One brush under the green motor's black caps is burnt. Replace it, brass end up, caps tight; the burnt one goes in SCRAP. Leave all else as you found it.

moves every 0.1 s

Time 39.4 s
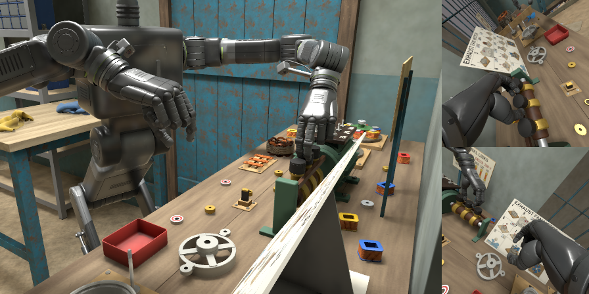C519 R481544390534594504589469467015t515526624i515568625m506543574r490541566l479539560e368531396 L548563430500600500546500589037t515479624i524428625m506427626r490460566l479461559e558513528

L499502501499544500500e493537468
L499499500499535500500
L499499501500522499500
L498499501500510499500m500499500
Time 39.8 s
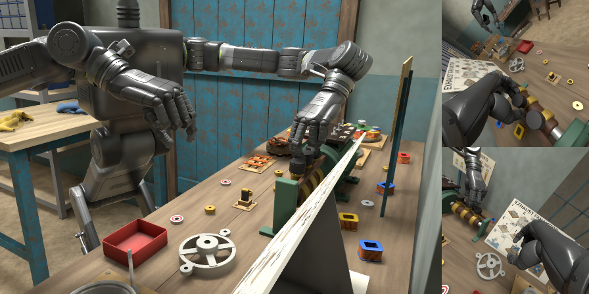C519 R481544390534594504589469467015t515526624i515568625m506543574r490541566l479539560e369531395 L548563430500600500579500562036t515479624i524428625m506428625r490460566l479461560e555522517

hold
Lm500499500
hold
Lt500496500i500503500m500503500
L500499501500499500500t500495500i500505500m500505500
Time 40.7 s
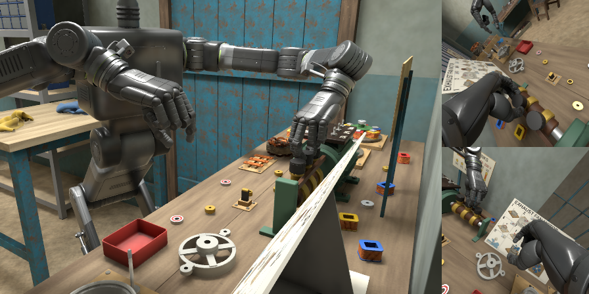C519 R481544390534594504589469467015t515526624i515568625m506543574r490541566l479539560e369531395 L548563430500600500578500563028t515475625i524432626m506433626r490460566l479461560e555522517

L500499501500494500500t501484496i499507498m500507497r500500497l500500497
L500499501500487500500t502480494i499510497m500509496l501500497
L500499501500479499500r500500497
L500499501500467499500t502480494i498511497m499510497r500500497l501499497
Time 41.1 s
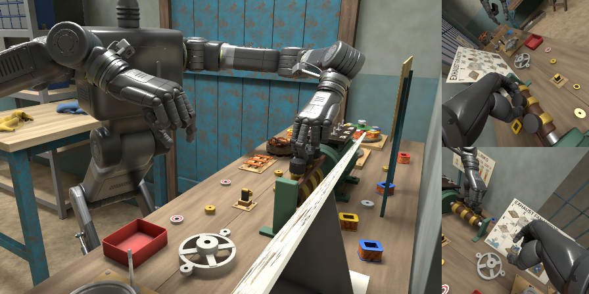C519 R481544390534594504589469467015t515526624i515568625m506543574r490541566l479539560e369531395 L548564430500600500562500578025t515473624i524433625m507434625r490460562l479461556e556522521

L500498501500457500500
L500498501499454500500r500500497l500500498
L500499501499455500500r500499497l500500498e503484516
L500499501500456500500
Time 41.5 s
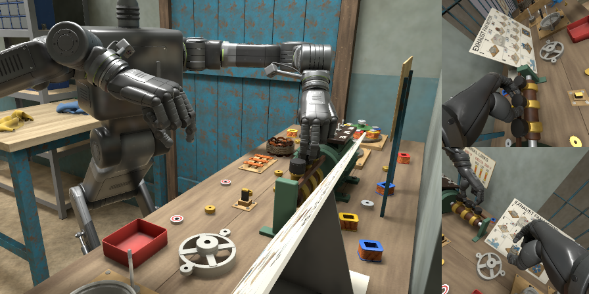C519 R481544390534594504589469467015t515526624i515568625m506543574r490541566l479539560e369531395 L548563430500600500504500600025t515473624i524433625m506434625r490460559l479460553e558518531

L500499501500456500500e500493499
L500499501500454500500r500499498l500499499
L500499500500451500500
L500499500500446500500
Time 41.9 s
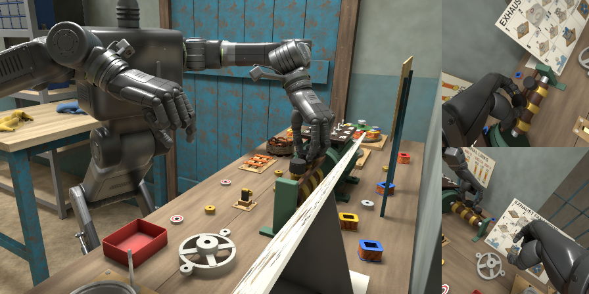C519 R481544390534594504589469467015t515526624i515568625m506543574r490541566l479539560e369531395 L548563430500600500443500582025t515474624i524434625m506434625r490459557l478459552e558516528

L500499500500441500500r500499499l500499499e488494458
L500499500500439500500
L501498500500439500500
L500499501501439500500e475489449
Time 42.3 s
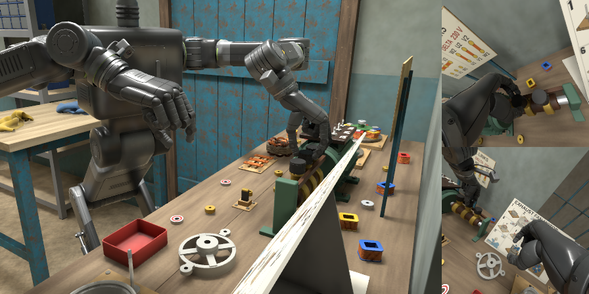C519 R481544390534594504589469467015t515526624i515568625m506543574r490541566l479539560e369531396 L548563430499600499401499512025t514474624i524434625m506435625r490458556l478458551e552515510

L500499501501439500500e470471451
L500499501501439500500e465463454
L500499502501438500500e462472457
L501499502501439500500e462487459
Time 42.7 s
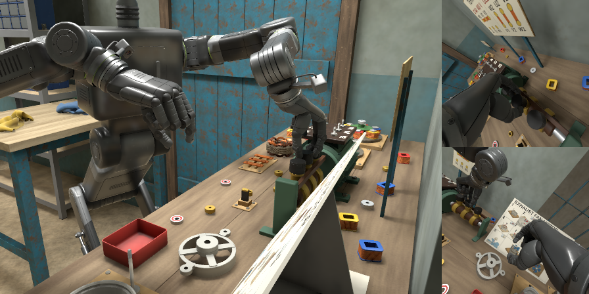C519 R481544390534594504589469467015t515526624i515568625m506543574r490541566l479539560e369531395 L548563430500600500426500433025t514474624i524434625m506435625r490458556l478458551e539504491

L501498501500443500500e466499466
L500498501499456500500
L500499501499471500500e483506484
L500499502500486500500
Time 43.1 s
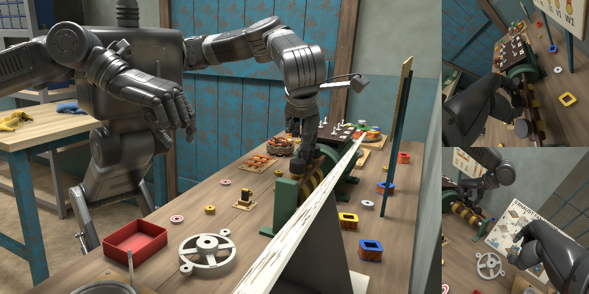C519 R481544390534594504589469467015t515526624i515568625m506543574r490541566l479539560e369531395 L548563430500600500472500404025t513474624i524434625m506434625r490458556l478458551e529504481

hold
hold
hold
Lt505479494r499499499
Lt504481495i499508498m500508497
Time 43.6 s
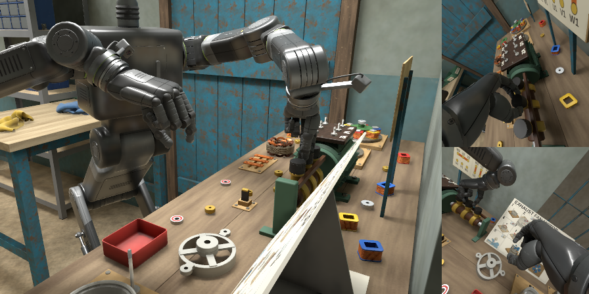C519 R481544390534594504589469467015t515526624i515568625m506543574r490541566l479539560e369531395 L548563430500600500474501404025t514474624i524434625m506434625r490458556l478458551e528504480

Lt502491498i499504499m500504499r500499500
L501499501499502501500t499500500i499500500m500499500r501501500
L501499501499506501500t499501500i500499500
L500499501500511500500t499502500i500499500m500498500
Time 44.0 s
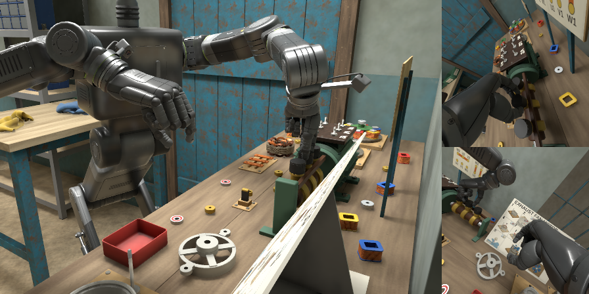C519 R481544390534594504589469467015t515526624i515568625m506543574r490541566l479539560e369531395 L548563430500600500470500405028t514476625i524433626m506433625r491458556l478458551e529504481

L500498501500527500500t500502500i500498500m500498500e508485510
L500498501500546500500t500504500i500496500m500496500
L500497502500558500500t500503500e521471531
L500498503500561500500m500497500r500501502l500501501
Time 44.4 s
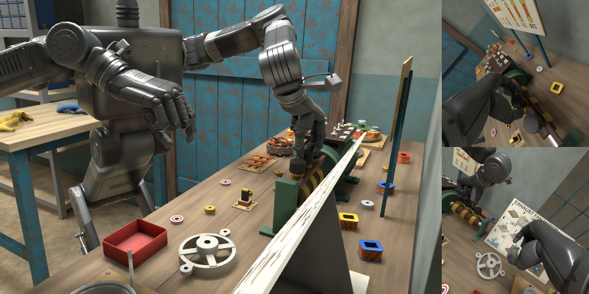C519 R481544390534594504589469467015t515526624i515568625m506543574r490541566l479539560e369531395 L548563429500600500424500435035t514479624i524429625m506429626r491458556l478458551e534496489

L500498502500562500500t501500500i500499500r500501503l501503503e524479539
L499499501500561501500r499501507l501502505
L499499502500562501500m501500500l500501503e525490546
L499500502500562501500l500500502
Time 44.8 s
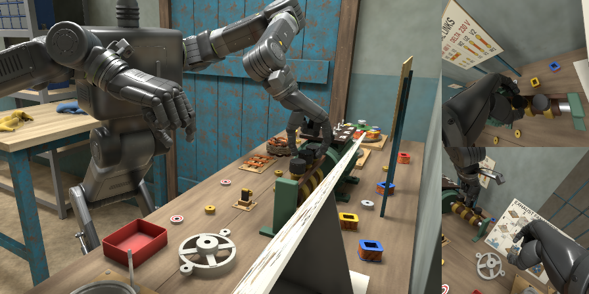C519 R481544390534594504589469467015t515526624i515568625m506543574r490541566l479539560e369531395 L548563429500600501401500516036t514479624i524428626m506427626r490460562l479461555e545489506

L499499502499560500500r500500502l500500502e523502549
L499500502499557500500r500500502
L500499502499553500500r500500502
L500499501500545501500r500500502l501500502
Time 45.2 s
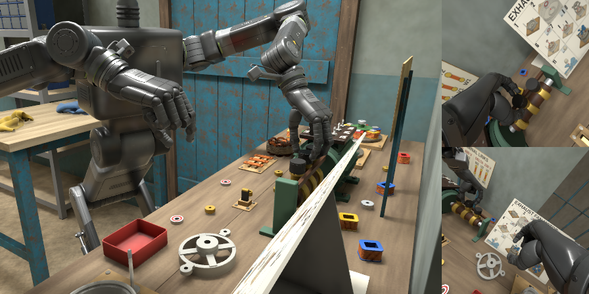C519 R481544390534594504589469467015t515526624i515568625m506543574r490541566l479539560e369531395 L548563430501600500444500583036t514479624i524428626m507427626r490460565l478461557e553492524

L501499500500539501500e508513517
L501500500500537501500
L501499500499537500500l500500501
Re500501500 L500500501499536500500e508534504
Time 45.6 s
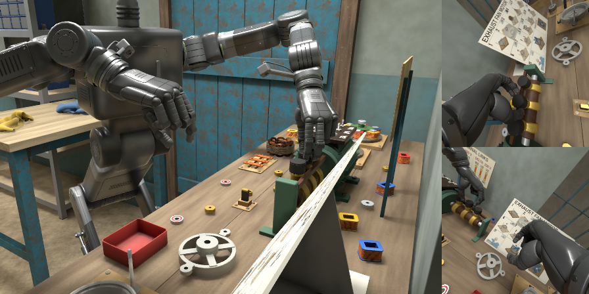C519 R481544390534594504589469467015t515526624i515568625m506543574r490541566l479539560e369531395 L548563430500600500495500600036t514479624i524428626m507427626r490460566l479461559e556498530

L500499501499536500500e507543498
L500500502500540500500e504550489
L500500501500546500500e498549477
L499502501500546500500e493542468
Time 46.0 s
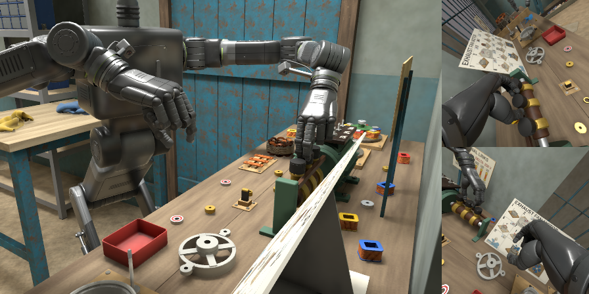C519 R481544390534594504589470467015t515526624i515568625m506543574r490541566l479539560e369532395 L548563430500600500549500587036t514479624i524428626m507427626r490460566l479461559e557517526

L499499500499538500500
L499499501500526500500
L499499501500513500500
hold
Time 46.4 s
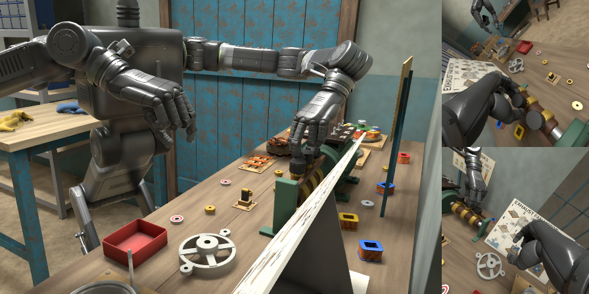C519 R481544390534594504589469467015t515526624i515568625m506543574r490541566l479539560e369531395 L548563430499600500579501561036t514479624i524428626m506428626r490460566l479461559e555523517

hold
hold
Lt501495500i500505500m500505500
L500499501500499499500
Lt500495500i500506500m500506500
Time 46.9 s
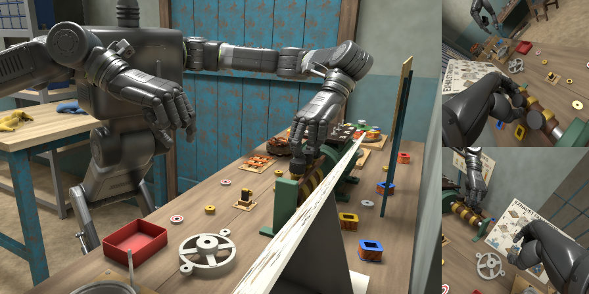C519 R481544390534594504589469467015t515526624i515568625m506543574r490541566l479539560e369531396 L548563429500600500579500562029t515476624i524431626m506431626r490460566l479461559e555522517

L500499502500498500500t500500499i500501500m500506500
L500499502500497500500t500496499i500503499m500502499
L500499502500494500500t501488497i499506498m500505497r500500498l500500498
L500499501500488500500t502481495i499509497m499508496r500500497l501500497
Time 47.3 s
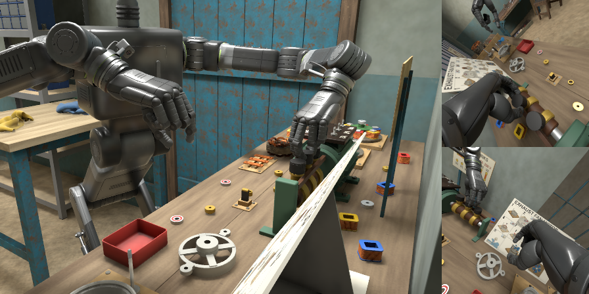C519 R481544390534594504589469467015t515526624i515568625m506543574r490541566l479539560e369531396 L548563430500600500576500565027t515475624i524433625m507433625r490460566l479461559e555522518

L500499501500480500500t502486497i499507499m499507498
L500498501500469500500r500500497l501499497
L500498501500458499500i498507498r500500497
L500499501500454500500i498508498l500500498e506486526
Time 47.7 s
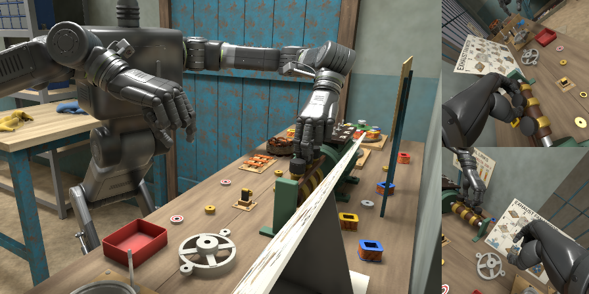C519 R481544390534594504589469467015t515526624i515568625m506543574r490541566l479539560e369531396 L548563430500600501543499590025t515473624i524433626m506433625r490460562l479460555e558521527

L500499501499454500500t502485496m500507497r500500497l500500498
L500499501499455500500t502482495i499510497m500508496l500499498
L499499501500454500500t502481495i499511497m500509497r500499497l500499498e500494499
L500499501500453500500l500499498
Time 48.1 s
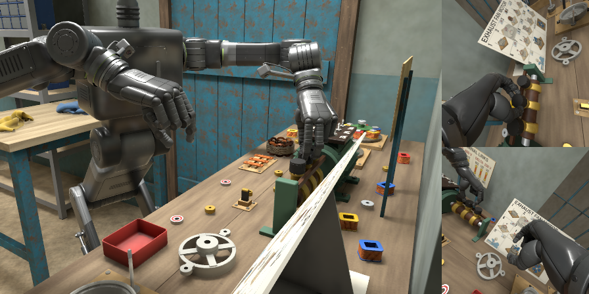C519 R481544390534594504589469467015t515526624i515568625m506543574r490541566l479539560e369531395 L548563430500600500482500598025t515473624i524433625m506434625r490459559l479460553e558516531

L500498500500451500500m500509497r500499498
L500498500500447500500l500499499
L500499500500442500500e488495457
L500499500500439500500r499499499
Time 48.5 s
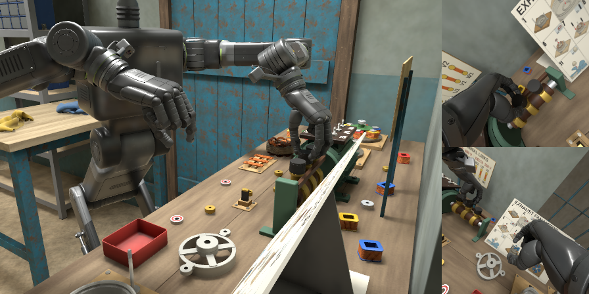C519 R481544390534594504589469467015t515526624i515568625m506543574r490541566l479539560e369532395 L548563430499600500421499561025t515474624i524434625m506434625r490459557l478458551e556515520

L500499500500438500500e479497448
L500499500500438500500e475487450
L500499501501439500500e470473451
L500499501501440500500e465465454
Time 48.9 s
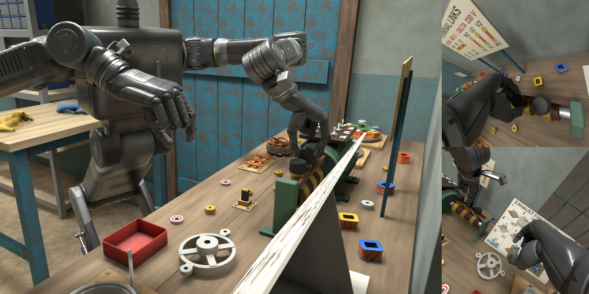C519 R481544390534594504589469467015t515526624i515568625m506543574r490541566l479539560e369531395 L548563430499600499402499480025t514474624i524434625m506434625r490458556l478458551e546510500

L500499501501439500500e462473457
L501499501501438500500e461486460
L501499501500442500500e466500466
L500498501500456500500
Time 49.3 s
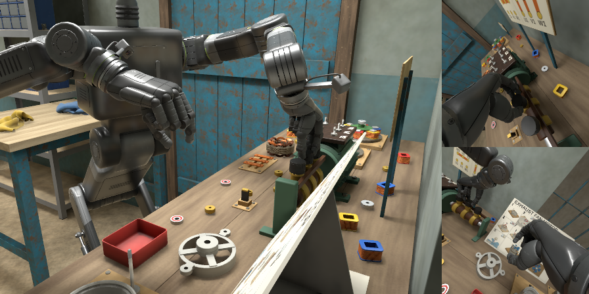C519 R481544390534594504589469467015t515526624i515568625m506543574r490541566l479539560e369531395 L548563429500600500449501414025t514474624i524434625m506434625r490458556l478458551e532503484

L500498502500471501500e482504484
L500496502499486501500
L500490501
L500484501e494488498
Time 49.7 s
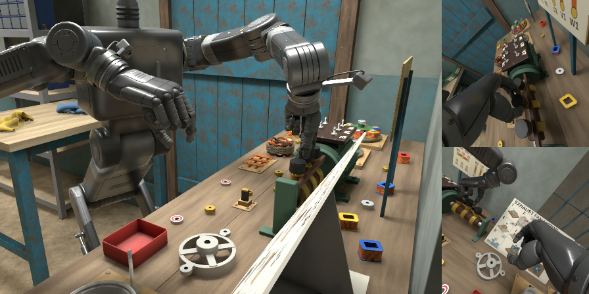C519 R481544390534594504589469467015t515526624i515568625m506543574r490541566l479539560e369531395 L548561430500600500474500403025t515474624i524434625m506434625r490458556l478458551e528503481

L500479501e491483496
L500479501e492484498
L499484502e494489498
L500492502e496495497
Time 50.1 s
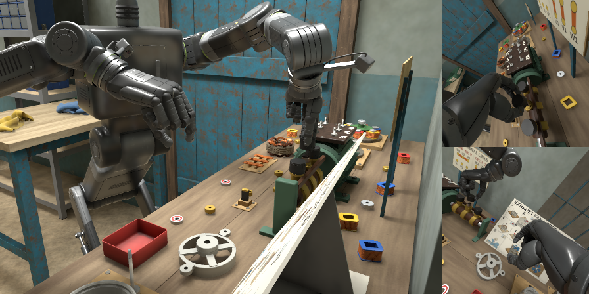C519 R481544390534594504589469467015t515526624i515568625m506543574r490541566l479539560e369531396 L548554429500600500474500404025t515474624i524434625m506434625r490458556l478458551e525496480

hold
hold
hold
hold
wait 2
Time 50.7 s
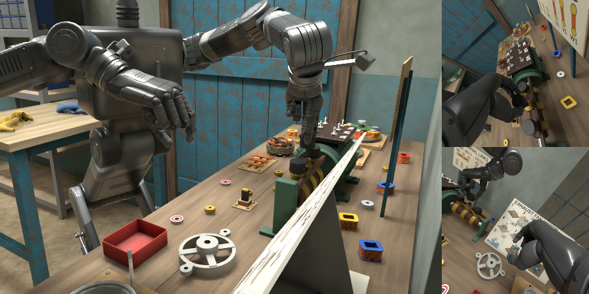C519 R481544390534594504589469467015t515526624i515568625m506543574r490541566l479539560e369531395 L548554429500600500474500404025t515474624i524434625m506434625r490458556l478458551e525496480

L500499503
hold
hold
hold
L501496504500503499500
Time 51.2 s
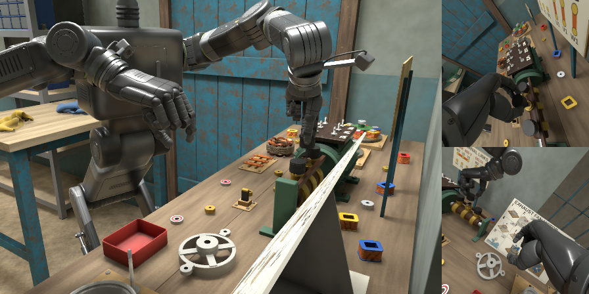C519 R481544390534594504589469467015t515526624i515568625m506543574r490541566l479539560e369531395 L548554430500600500474500404025t515474624i524434625m506434625r490458556l478458551e525496481

L502493508500508498500
L502489513500514497500
R501498503 L502485518500519497500
R505498505 L504479523500525496500
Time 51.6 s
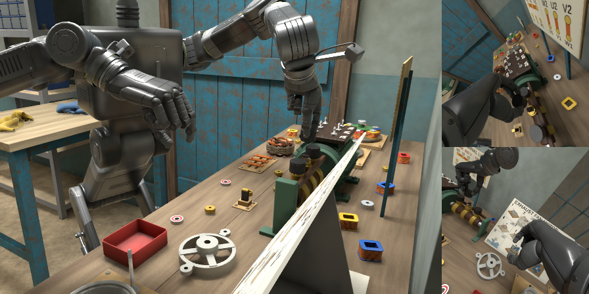C519 R481544390534594504589469467015t515526624i515568625m506543574r490541566l479539560e369531395 L549550434504600500457501410025t515474624i524434625m506434625r490458556l478458551e529488487

R510498508501501501500 L506476527500530495500e514462540
R519498513502502502500 L506476529499533494500
R527498519503502503500 L506477530500534494500
R537498525504503504500 L506481531500534494500
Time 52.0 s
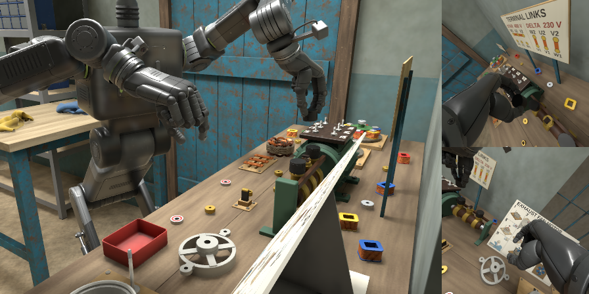C519 R488544395532595506589472464015t515526624i515568625m506543574r490541566l479539560e378532394 L552540445511599495422506438025t515474624i524434625m506434625r490458556l478458551e535473506

R542498529505504505500 L506486532500533494500
R546498531506505505500 L506490533500533494500
R546497531506505505500 L506494534500534494500e522505564
R546497531505505505500 L506498534500534494500e527521569
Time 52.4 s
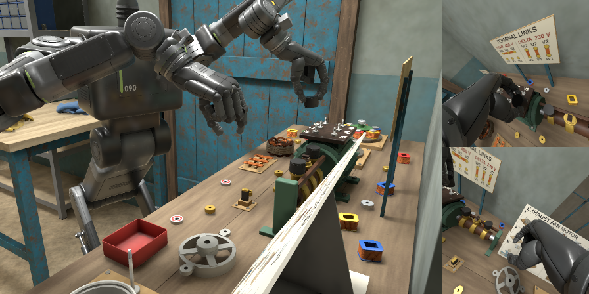C519 R506543407525596512588482457015t515526624i515568625m506543574r490541566l479539560e401530393 L555536457516598489403514480024t515474624i524434625m506434625r490458556l478458551e543470530

R546497531505504505500 L507499534499533494500e526534573
R546497532505504505500 L507500534499533494500e522546578
R545498531505505504500 L507501535499534494500e513556583
R542500528505505504500 L507502535500534493500e503566584
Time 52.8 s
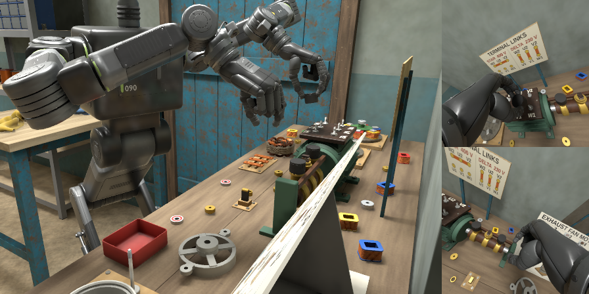C519 R525543419519597518586492450015t515526624i515568625m506543574r490541566l479539560e424526399 L558537470517596480406522527024t515474624i524434625m506434625r490458556l478458551e552487562

R539503525505504504500 L507503537500533493500
R534506519504503503500 L507506538500533494500
R529512514 L507507537500532494500
R523518508501501500500 L507507532499529494500
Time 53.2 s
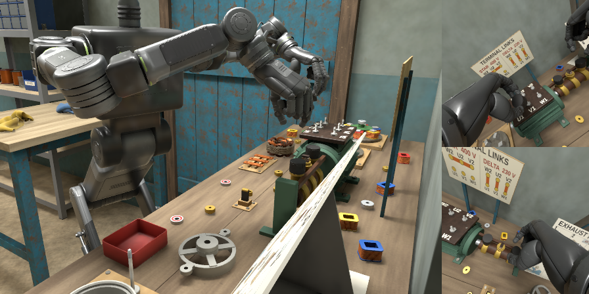C519 R540546428515596523584500446015t515526624i515568625m506543574r490541566l479539560e439524407 L561539485514595472430529565024t515474624i524434625m506434625r490458556l478458551e544516592

R519521504501501500500 L506506527499524495500
R514521501 L504504519500517496500
R511517500 L502502512500511498500
R507512500 L500501506500506499500
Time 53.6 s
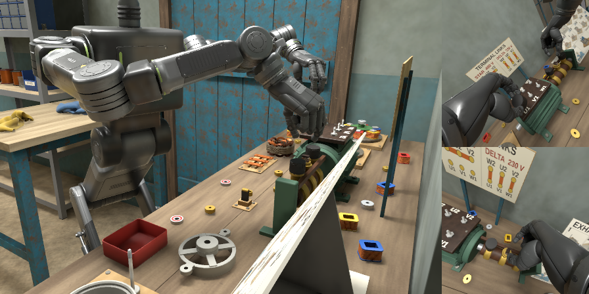C519 R547554429515596523584501446015t515526624i515568625m506543574r490541566l479539560e444527411 L563541494511594468451534581024t515474624i524434625m506434625r490458556l478458551e534530602

R504508501
R501504500 L499499500
hold
hold
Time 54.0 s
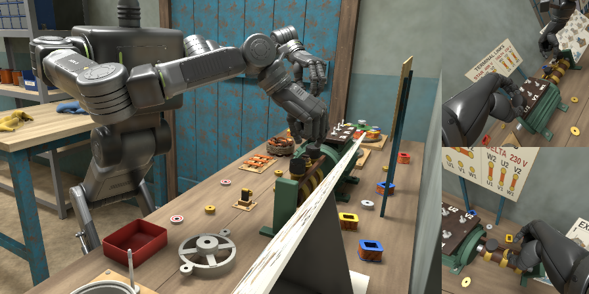C519 R548557430515596523584500446015t515526624i515568625m506543574r490541566l479539560e445529412 L563541494511594467453534582024t515474624i524434625m506434625r490458556l478458551e533531602

R499498500 Lt502480494i497510497m501507497r500499499
hold
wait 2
R498499499 L498498499
L497498498
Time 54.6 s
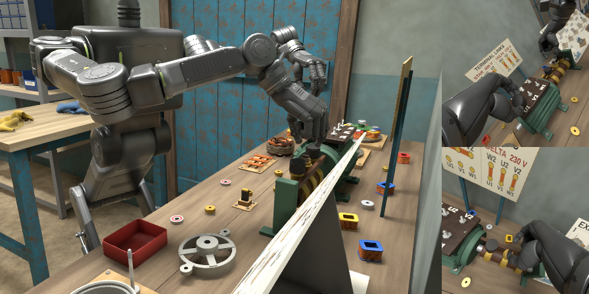C519 R548557430515596523584500446015t515526624i515568625m506543574r490541566l479539560e445528412 L563541494511594468453534582025t515474624i523434625m507434625r490457556l478458551e533531602

hold
R498498500
L499499500
hold
